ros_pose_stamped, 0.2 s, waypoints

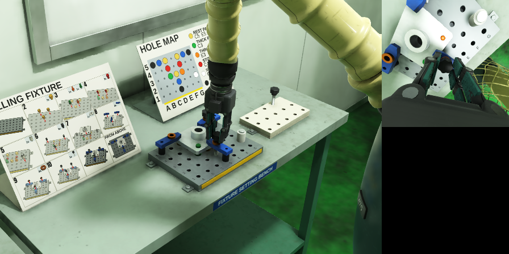R 499 -501 108, 1 0 -100, -94 33 -1, 30. Camera 488 776 913, 6 -85 -53, -100 -9 3
pose: {position: {x: 0.4990, y: -0.5013, z: 0.1078}, orientation: {x: -0.580, y: 0.815, z: -0.004, w: 0.003}}
gripper: {position: 0.0295}

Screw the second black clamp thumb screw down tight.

pose: {position: {x: 0.4983, y: -0.5007, z: 0.1074}, orientation: {x: -0.370, y: 0.929, z: -0.004, w: 0.001}}
gripper: {position: 0.0000}
